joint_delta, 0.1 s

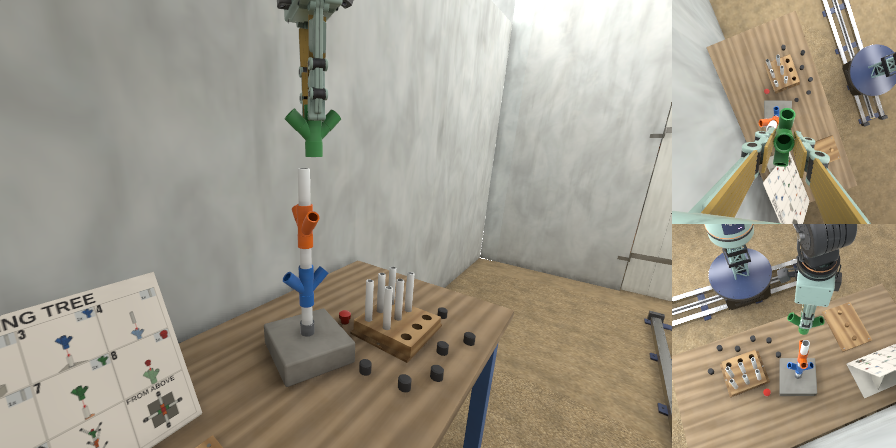R joints -2 44 63 0 74 -59, 975 34 592, 0 0 -100, -87 49 0, 35. Torso joints 157. Camera 511 494 534, 63 -73 -27, -75 -66 1

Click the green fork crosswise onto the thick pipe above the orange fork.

R502525428500547448465
